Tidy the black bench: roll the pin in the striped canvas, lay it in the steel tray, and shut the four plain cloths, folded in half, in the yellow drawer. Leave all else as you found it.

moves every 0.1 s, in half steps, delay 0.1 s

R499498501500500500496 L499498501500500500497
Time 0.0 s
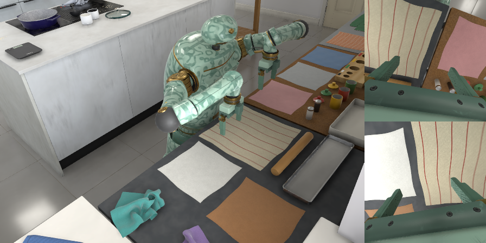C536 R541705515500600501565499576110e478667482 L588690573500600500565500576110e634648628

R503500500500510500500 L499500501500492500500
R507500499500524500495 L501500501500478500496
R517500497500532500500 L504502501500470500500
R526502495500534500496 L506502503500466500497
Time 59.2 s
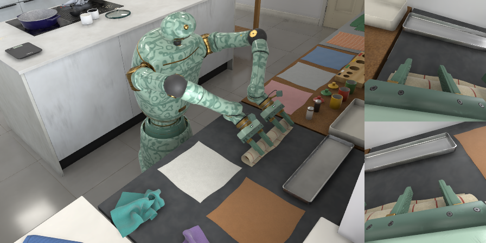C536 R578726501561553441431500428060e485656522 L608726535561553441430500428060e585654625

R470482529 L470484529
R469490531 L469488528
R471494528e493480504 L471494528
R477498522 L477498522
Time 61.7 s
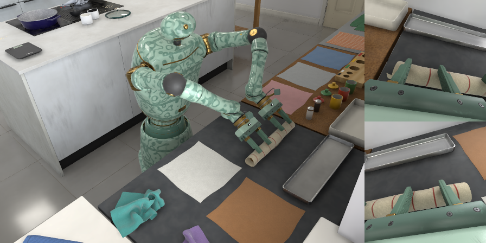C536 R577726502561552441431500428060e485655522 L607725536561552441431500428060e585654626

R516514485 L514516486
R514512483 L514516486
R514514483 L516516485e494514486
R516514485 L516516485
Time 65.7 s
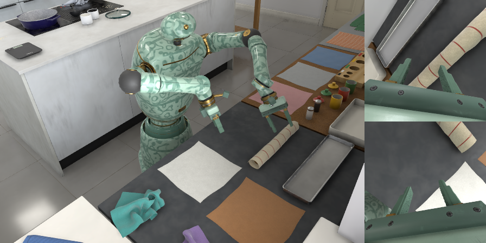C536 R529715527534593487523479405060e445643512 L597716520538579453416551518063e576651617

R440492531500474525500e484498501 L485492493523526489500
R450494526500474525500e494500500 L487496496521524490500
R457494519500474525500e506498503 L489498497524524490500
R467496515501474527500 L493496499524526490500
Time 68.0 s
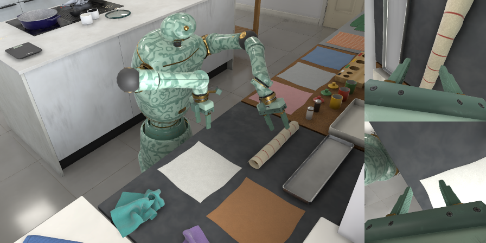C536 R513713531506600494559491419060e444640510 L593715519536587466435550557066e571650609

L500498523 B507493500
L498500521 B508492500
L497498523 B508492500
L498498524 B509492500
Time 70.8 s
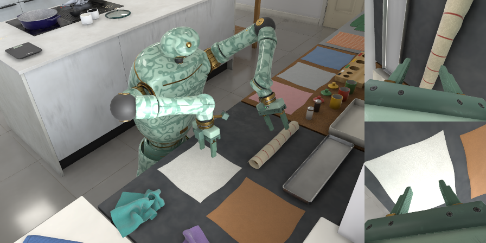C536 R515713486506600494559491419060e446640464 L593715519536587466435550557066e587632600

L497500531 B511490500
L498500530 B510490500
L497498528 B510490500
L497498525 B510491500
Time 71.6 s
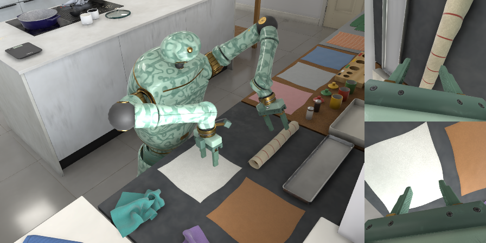C536 R516713474506600494559491419060e446640452 L593715519536587466435550557066e588631599

L498500518 B507493500
L498500518 B506494500
L497498517 B506495500
L498498516 B505495500
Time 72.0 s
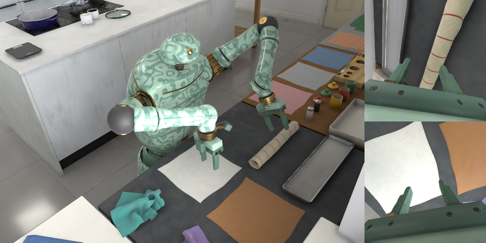C536 R516713469506600494559491419060e446640448 L593715518536587466435550557066e589630598

L498500513 B505496500
L497498511 B504496500
L498498510 B503497500
L500500508 B502497500
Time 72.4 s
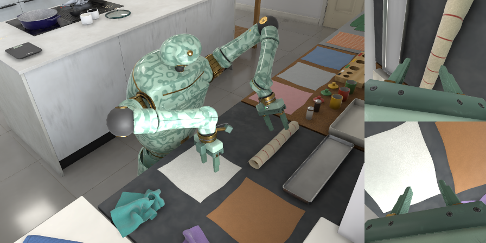C536 R516713467506600493558491419060e447640445 L593715518536587466435550557066e589630598

B502498500
L499498504
hold
hold
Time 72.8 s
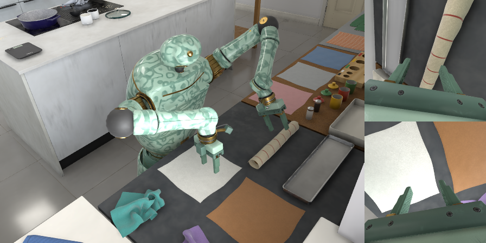C536 R516713465506600494559491419060e447640444 L593715518536587466435550557066e589630598

hold
L500500500
hold
hold
L497502500508500509500e509510497
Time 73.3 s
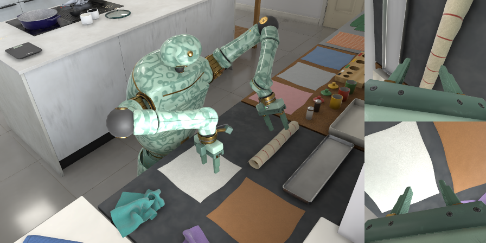C536 R516713466506600493559491419060e447640444 L593715519536587466435550557066e589630598

L496508499517502517500e516522493
L494512497521502521500e520530486
L496514496521502521503e520532480
L494516494521502521500e521536476
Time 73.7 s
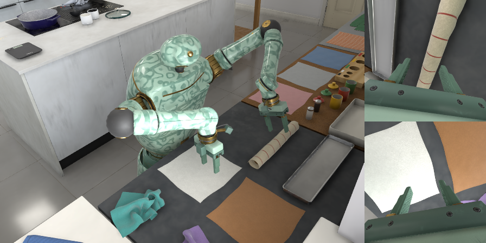C536 R516713466506600493559491419060e447640444 L592717518525594477430534563067e592634596

L494520494521504521500e520538472
L496524496520502523500e517538472
L496524499518502521500e514536472
L496528501514502514500e512530477
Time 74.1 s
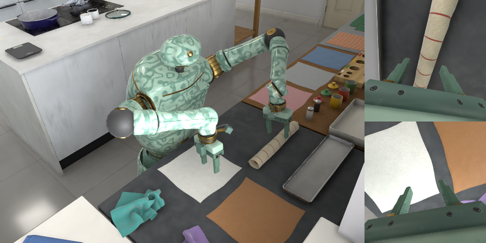C536 R516713466506600493559491419060e447640444 L591722517509599491428512568069e596642591

L499532501507500507500e507522482
L499540501504500504500e509526486
L499540501504500504500e507524485
L500534500504500504500
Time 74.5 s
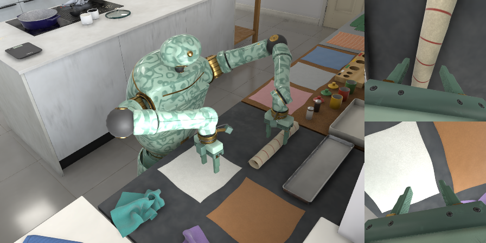C536 R516713466506600493559491419060e447640444 L591730517502600498428503569069e598648586

L499522501503500503500
L497512503
hold
L500498500500500500500
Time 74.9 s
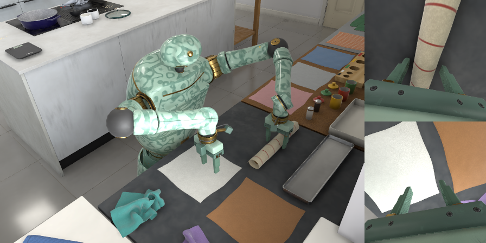C536 R516713466506600493559491419060e447640444 L591734517500600500428500569069e599651584

L500498500500500500463
hold
hold
hold
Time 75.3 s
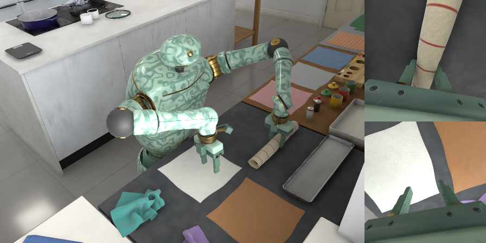C536 R516713466506600493559491419060e447640444 L591734517500600500428500569040e599651584

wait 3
L499490501
L500482500
L503470497
L504464496
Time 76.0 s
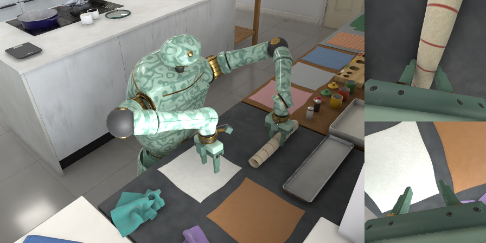C536 R516713466506600493559491419060e447640444 L591732517500600500428500569040e599651584

L504464496
L506468494
L511476489497500497500
L519484479494500494500
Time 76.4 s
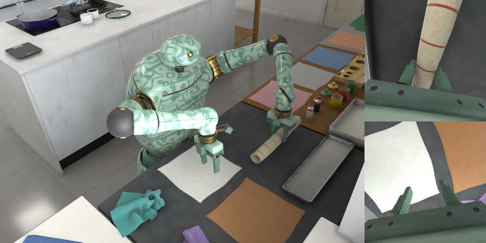C536 R516713466506600493559491419060e447640444 L593725515501600499428501569040e597647585

L530488468493500493500
L540488458493500493500
L549488450492500491500
L554490444492500491500
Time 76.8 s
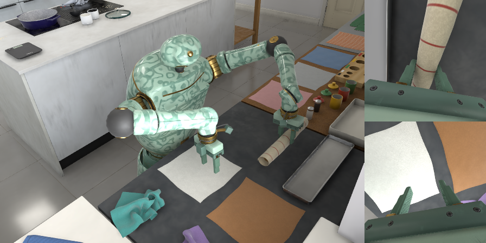C536 R516713466506600493558491419060e447640444 L600723508505600495428507569040e597648582

L557490441492500491500
L559492440492500491500
L557492441492500491500
L553492445492500491500
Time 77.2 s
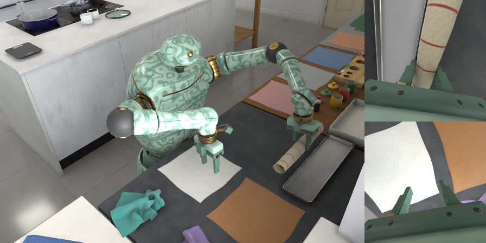C536 R516713466506600493559491419060e447640444 L612722495510599490428515568040e595651573

L547492454493500490500
L541496459493500490500
L534502466
L529512472
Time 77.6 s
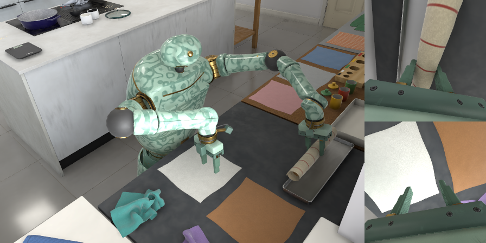C536 R516713466506600493559491419060e447640444 L622721485516598485429522567040e593655563

L526520475
L521524479
L516520485
L510514490
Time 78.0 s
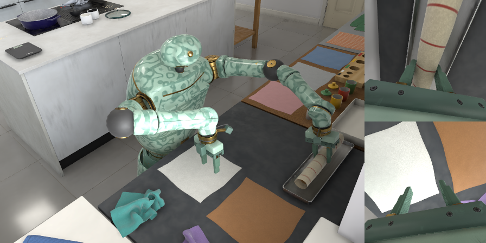C536 R516713465506600493559491419060e447640444 L627726480516598485429522567040e590662555

L503506494
L501500499
hold
hold
hold
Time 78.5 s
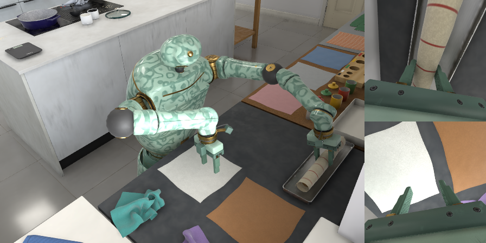C536 R516713466506600493559491419060e447640444 L628728479516597485430522567040e588665553

hold
L499500501
L499504501
L497508503
L496510504
L494508506
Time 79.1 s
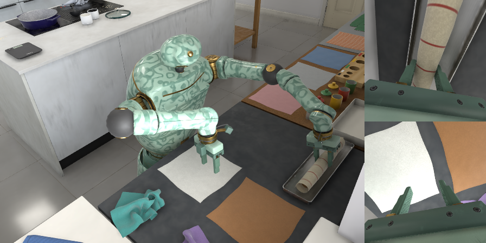C536 R516713466506600493559491419060e447640444 L628730479516597485429522567040e589666553

L493508507
L490506510
L487506510
L490504510
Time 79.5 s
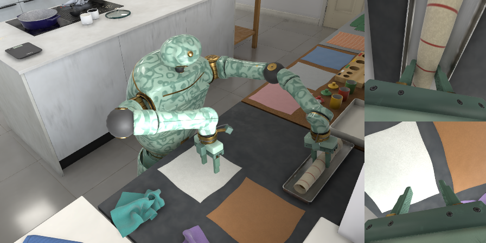C536 R516713466506600493559491419060e447640444 L626732480516597485429523567040e590666555

L493502507
L496500504
L497500503
hold
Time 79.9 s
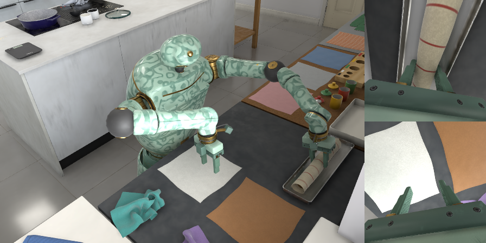C536 R516713466506600493558491419060e447640444 L625733481517597484430523567040e591665557

hold
L499502501500500500510
L499502501500500500508
L500500500500500500508
hold
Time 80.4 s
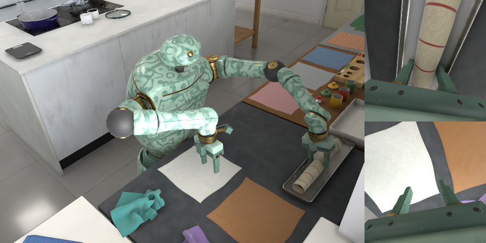C536 R516713466506600493559491419060e447640444 L625734481517597484430523567048e592665557

hold
L499498501
L499496501
L499484501
L497470503
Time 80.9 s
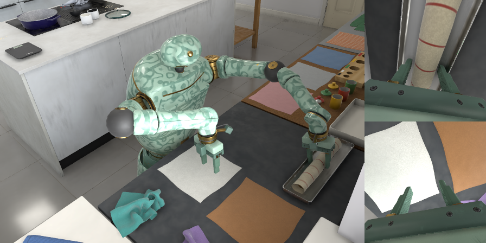C536 R516713466506600493559491419060e447640444 L625733481516597485430523567058e591665557

L496452504
L494444506
L494446506
L491458508501500501497
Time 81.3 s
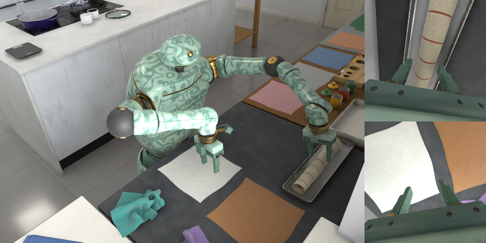C536 R516713466506600493559491419060e447640444 L624723482517597484429523567058e591660559

L487472515506500506497
L483484522508500509500
L477492531510500510500
L471492537511500511497
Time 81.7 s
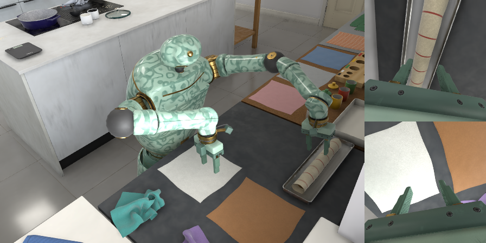C536 R516713466506600493559491419060e447640444 L621718486512599489429517568055e591656560

L470492541511500511500
L471496539511500511500e503482520
L478498532511500511500e499486507
L483498522508500511500
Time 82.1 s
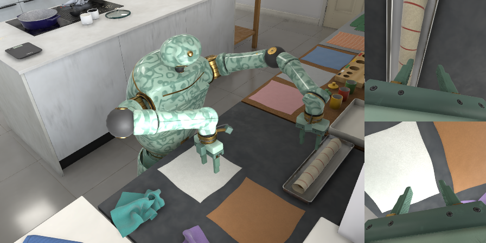C536 R516713466506600493559491419060e447640444 L616717494504600496428506569052e592652565

L490498513506500509500
L496496504503500503497
L499498501501500499497
hold
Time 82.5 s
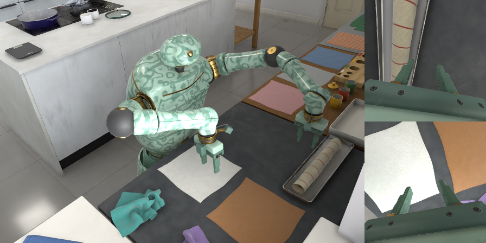C536 R516713466506600493559491419060e447640444 L614717496500600500428500569049e592652565

L500498500500500500500
hold
hold
hold
B498499500
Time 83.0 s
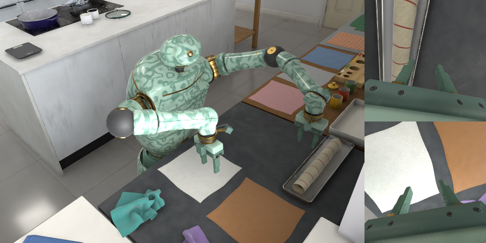C536 R516713466506600493559491419060e447640444 L614717496500600500428500569049e592652564

B493496500
B484491500
B475486500
B468482500
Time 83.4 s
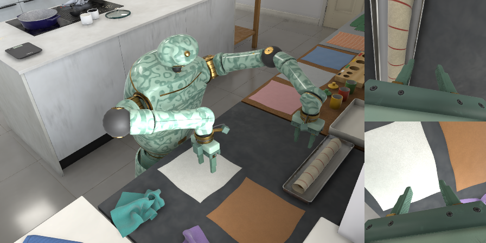C536 R512713467506600494559491419060e443640445 L609717497500600500428500569049e588652565

B461478500
B455474500
B450471500
B446469500
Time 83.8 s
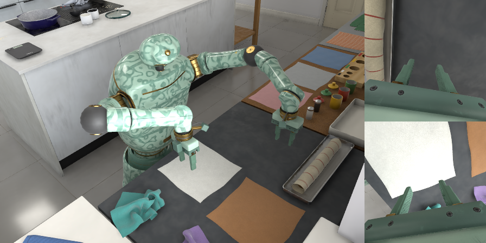C536 R492713472506600493559491419060e425640450 L590717502500600500428500569049e570652570

B442468500
B441467500
B441467500
B442467500
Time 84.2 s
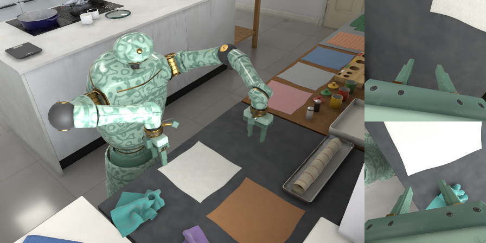C536 R464713479506600493558491419060e398640457 L562717509500600500428500569049e543652577

B444468500
B448470500
B452473500
B457476500
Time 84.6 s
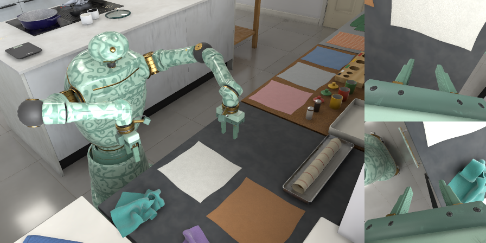C536 R438713486506600493558491419060e371640463 L536717516500600500428500569049e517651584

B464480500
B472484500
B480489500
B488493500
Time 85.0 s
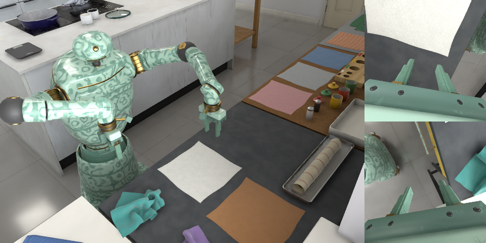C536 R422713490506600493558491419060e354640468 L520717520500600500428500569049e499651588

hold
hold
hold
hold
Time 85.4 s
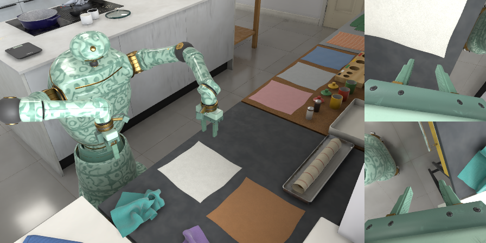C536 R420713490506600493559491419060e350640469 L518717521500600500428500569049e495651589

hold
hold
hold
R506504503493498493497
R510512504485496487495
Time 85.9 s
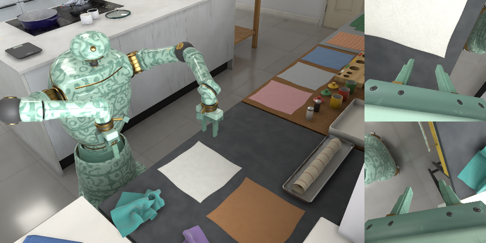C536 R420713490506600493559491419060e350640469 L518717521500600500428500569049e495652589

R517524509482494484500
R525536514482494484497
R531546520482494484500
R535552524482494484500
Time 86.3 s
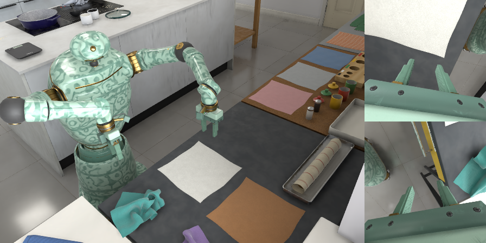C536 R424718492517597482560476424052e354640469 L518717521500600500428500569049e495652589

R539556526482494484500
R541560527482494484495
R541564530482494484500
R541564530483494483500
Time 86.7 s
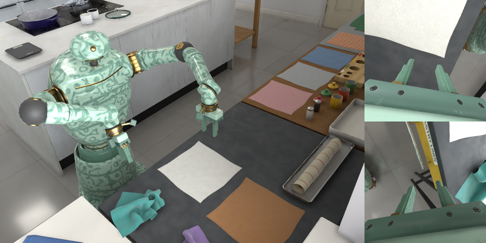C536 R432731497528591470559459431047e370644471 L518717521500600500428500569049e495651589

R541558527483494483500
R538554524483494486495e583536536
R532546522482494484500
R527538519482494484500
